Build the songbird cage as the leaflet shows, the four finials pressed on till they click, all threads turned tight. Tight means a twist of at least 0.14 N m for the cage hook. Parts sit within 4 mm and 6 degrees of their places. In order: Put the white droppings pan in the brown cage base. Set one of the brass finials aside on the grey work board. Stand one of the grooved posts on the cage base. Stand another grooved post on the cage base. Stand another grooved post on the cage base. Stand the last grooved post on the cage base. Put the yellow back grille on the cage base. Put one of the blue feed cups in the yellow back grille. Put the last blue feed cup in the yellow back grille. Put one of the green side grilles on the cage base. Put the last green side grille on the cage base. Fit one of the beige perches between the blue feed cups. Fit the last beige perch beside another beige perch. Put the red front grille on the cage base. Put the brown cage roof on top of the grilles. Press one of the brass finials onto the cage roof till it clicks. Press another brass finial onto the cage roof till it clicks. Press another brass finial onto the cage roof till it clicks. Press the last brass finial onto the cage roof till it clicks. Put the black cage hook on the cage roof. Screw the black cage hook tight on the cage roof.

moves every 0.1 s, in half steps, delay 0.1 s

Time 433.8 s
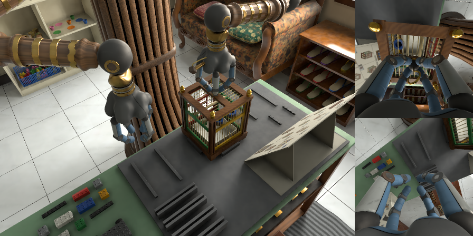C547 R458657382500600500577500436031t500475679i524500679m500525679r475500678e356571396 L525669443501600500404501529021t500521678i521500679m500480678r480500678e602613511

L501500504500602500500
L502498502500600500500i477501487
L500498502502598500500e516448483
L499498504502598500500
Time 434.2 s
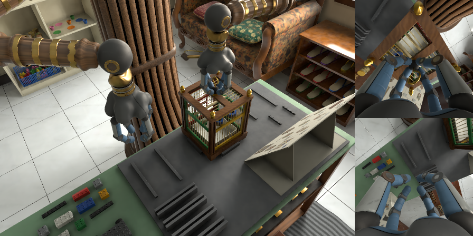C547 R458657382500600500577500436031t500475679i524500679m500525679r475500678e356571396 L525669443500600499444501583021t500521678i521500678m500480678r480500678e606603508

L501498504500598500500e512448482
L501498504500598500500
L502498502500598500500
L502498502500598500500e507454485
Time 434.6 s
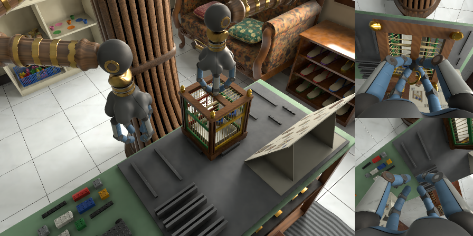C547 R458657382500600500577500436031t500475679i524500679m500525679r475500678e356571396 L525669443501600500516500599021t500521678i521500678m500480678r480500678e609592505

L500498502500598500500
L499498504502598500500e503456484
L499498504502598500500
L502498502500598500500e501460486
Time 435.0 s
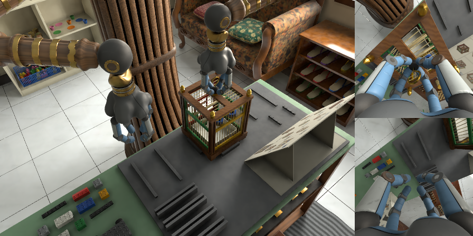C547 R458657382500600500577500436031t500475679i524500679m500525679r475500678e356570397 L525669443501600500585499552021t500521678i521500679m500480678r480500678e610580500

L501498504500598500500
L501498504500598500500e497462485
L501498504500596500500
L500498502500596500500e497466487
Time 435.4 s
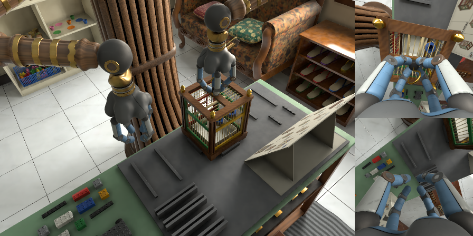C547 R458657382500600500577500436031t500475679i524500679m500525679r475500678e356571397 L525669443501600500599499489021t500521678i521500679m500480678r480500678e610573498

L500498502500594500500
L502498502500594500500e496468489
L501498504500594500500
L501498504500594500500e494468489
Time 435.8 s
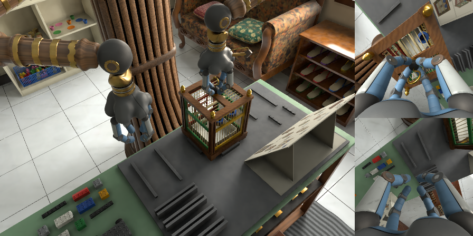C547 R458657382500600500577500436031t500475679i524500679m500525679r475500678e356571397 L525669443500600500559499420021t500521678i521500679m500480678r480500678e609564495

L499498504502592500500
L502498502500592500500
L502498502500594500500e496476491
L501498504500594500500
